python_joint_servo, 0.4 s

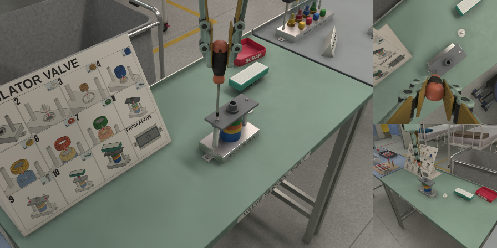R joints -31 45 64 0 71 78, 841 495 296, 0 0 -100, -73 -69 0, 31. Torso joints 156. Camera 379 1066 736, 53 -54 -66, -71 -70 0
arm.servo_j([-0.549, 0.791, 1.123, -0.003, 1.232, 1.363])
arm.gripper.move(0.031)
torso.move(0.156)

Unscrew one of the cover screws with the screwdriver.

arm.servo_j([-0.549, 0.787, 1.133, -0.002, 1.219, 1.985])
arm.gripper.move(0.000)
